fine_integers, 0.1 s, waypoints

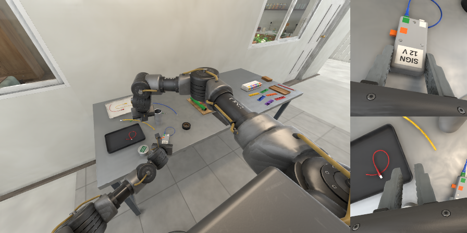R 686 -150 158, 46 -4 -89, -17 -98 -5, 18. L 569 -221 18, 69 -46 -56, -56 -83 0, 43. Camera 124 -42 647, 66 -37 -65, -49 -87 0
68561,-15033,15751,-30330,2788,-7399,1822,56859,-22098,1783,24408,-7490,13016,4323

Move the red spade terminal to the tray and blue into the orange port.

66809,-20925,13325,-30610,5784,-4767,1822,56836,-22003,1772,24442,-7434,13047,3372
